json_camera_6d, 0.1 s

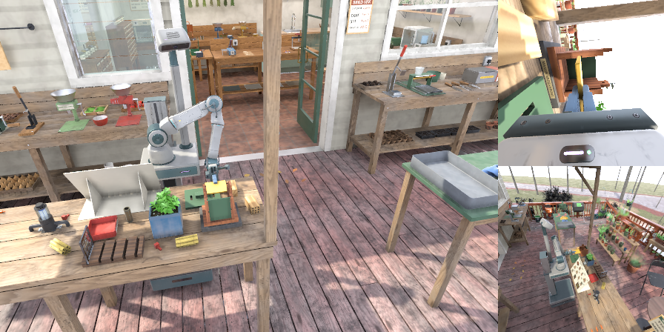R -182 95 1673, 20 50 -84, -2 -86 -51, 7. Base. Camera 1034, -3 -86 -51
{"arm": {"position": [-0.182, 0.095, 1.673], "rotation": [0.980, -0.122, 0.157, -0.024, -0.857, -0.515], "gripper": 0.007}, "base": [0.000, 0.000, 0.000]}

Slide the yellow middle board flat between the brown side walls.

{"arm": {"position": [-0.182, 0.095, 1.671], "rotation": [0.980, -0.122, 0.157, -0.024, -0.858, -0.514], "gripper": 0.001}, "base": [0.000, 0.000, 0.000]}
